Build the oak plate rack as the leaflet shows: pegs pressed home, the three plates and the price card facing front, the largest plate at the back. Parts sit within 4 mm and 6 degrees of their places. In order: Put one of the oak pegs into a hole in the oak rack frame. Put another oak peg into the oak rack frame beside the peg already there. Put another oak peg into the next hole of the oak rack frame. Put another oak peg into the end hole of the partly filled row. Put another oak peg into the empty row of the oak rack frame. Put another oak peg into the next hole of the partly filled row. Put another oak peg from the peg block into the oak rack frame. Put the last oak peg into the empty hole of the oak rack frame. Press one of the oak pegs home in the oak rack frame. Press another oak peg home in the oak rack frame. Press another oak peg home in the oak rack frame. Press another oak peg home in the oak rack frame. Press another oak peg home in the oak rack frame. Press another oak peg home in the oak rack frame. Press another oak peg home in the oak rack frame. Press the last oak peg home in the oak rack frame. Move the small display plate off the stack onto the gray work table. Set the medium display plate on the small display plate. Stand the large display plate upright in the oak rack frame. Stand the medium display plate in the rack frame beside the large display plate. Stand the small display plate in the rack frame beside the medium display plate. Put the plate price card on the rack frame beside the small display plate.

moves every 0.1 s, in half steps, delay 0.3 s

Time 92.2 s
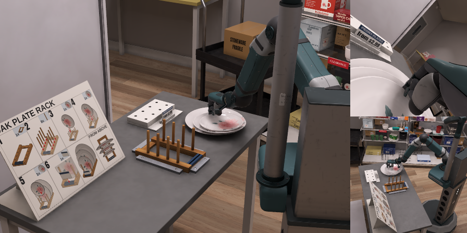C527 R541729705483592535460461583000t521544580i517551626m506544574e585617624

R500500500i500499500
R497498508i500497499
R496494509i500497499
R498486506i500499500
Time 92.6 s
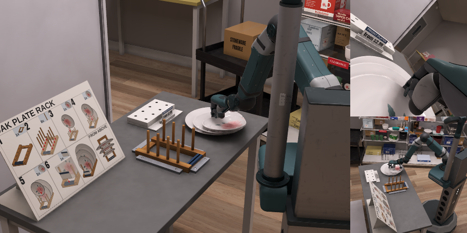C527 R543730702483592535460461583000t521544580i517549625m506544574e586615623

R499480502
R502472494
R505462489
R508452484
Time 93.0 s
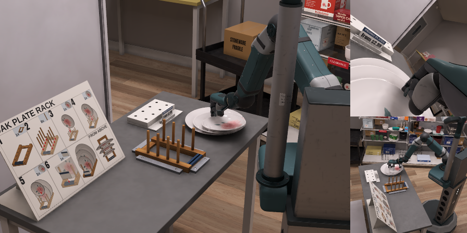C527 R542727703483592535460461583000t521544580i517547624m506544574e586614622

R509448482
R505466489
R501488496
hold
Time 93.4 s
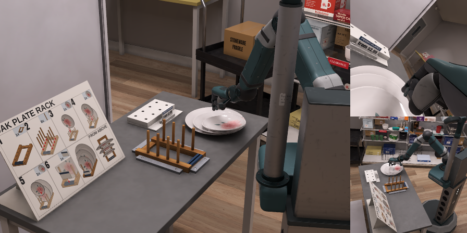C527 R544717700483592535460461583000t521544580i517547624m506544574e589607616

R500500500
Ri500502501
Rt500500508i499510503m500500504
Rt498492529i499523505m499505523
Rt496468542i501546502m499528544
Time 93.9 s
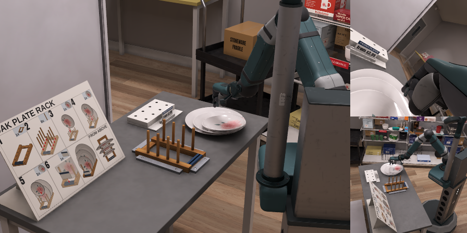C527 R544716699483592535460461583000t521544580i517547624m506544574e590605615

Rt495450535i504544499m500552545
Rt496451517i506536496m501553529
Rt498471503i505520496m501534511
Rt499487498i504512497m501520500
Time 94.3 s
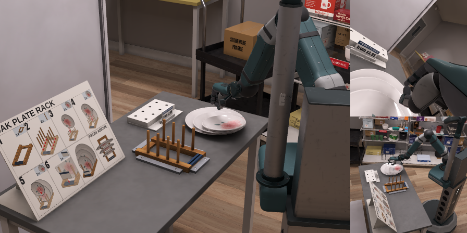C527 R544716699483592535460461583040t517520621i518585629m505565616e590605615

Rt500495499
Rt500497499
hold
Rt500504501i500497501m500497500
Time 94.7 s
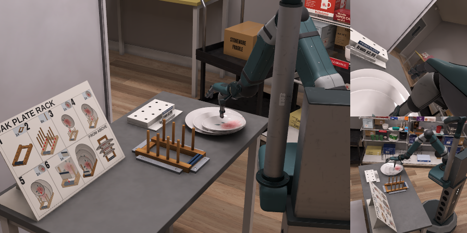C527 R544716699483592535460461583096t515490624i523605625m506604626e590605615

R502488494502496494500t500516501i500487501m500487500
R504472486503492488500
R511470469506482473500t500513500i500490499m500488500
R519480450508470455500t500511500i500492499m500488500
R521488442509462446500t500513500i500490500m500488500
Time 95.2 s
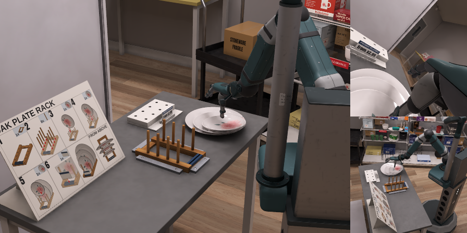C527 R544714699485592536457461581085t515497625i524596626m506599625e591603612

R522490441510458444500t500514500i500488500m500488500
R520492441510456444500t500512500i500488500m500488500
R519494446511454447500t500509500i500488500m500488500
R520496448510452449500t500509500i500488500m500488500
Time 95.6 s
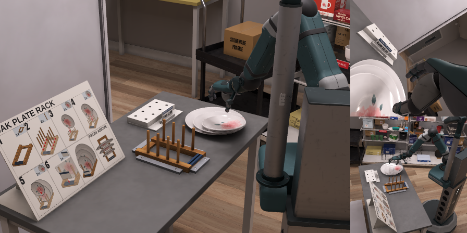C527 R549710688507591541428476565057t515512625i524585625m506584625e594596603

R519496450510452449500t500509500i500489500m500489500
R518498454510450452500t500502499i500498499m500499499
R518500459510448452500t500499500i500498500m500499500
R516500461509448453500t500501500i500499500m500499500
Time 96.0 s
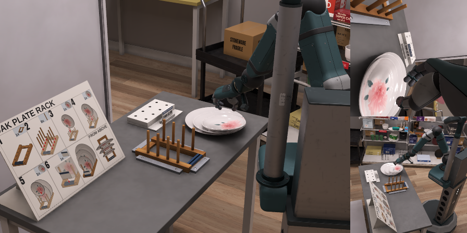C527 R554708677524580555406506534031t515524625i524570626m506570625e596591595

R515502462508448455500t500506499i500496500m500496500
R516504465508446455500t500501500i500499500m500499500
R515504469509444458500t500502500i500499500m500499500
R516506472509444458500t500499500
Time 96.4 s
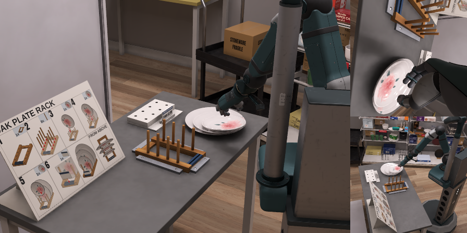C527 R558707668526566571408539498025t515526624i524566625m506567625e598588589

R517508475508444459500t500502500i500499500
R514508478505442460500t500506498i500497499m500497499
R512510482505440460500t501510498i500495499m500495499
R510516488505440463500t500499500i500501500m500501500
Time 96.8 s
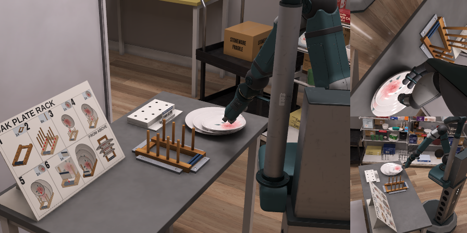C527 R561708661512554583433566467021t515529624i524565625m506565625e600587586

R509518494504440464500i500502501m500501501
R506520499502440465500t499494502
R505524503500440467500
R502534508499452476500
